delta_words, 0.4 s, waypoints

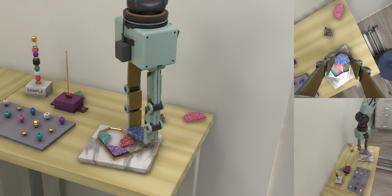R 6 502 811, 0 100 0, 52 -1 -85, 60. Camera 560, 1 47 88, 100 -3 0

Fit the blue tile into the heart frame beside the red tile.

R right 1 down 7 close 10
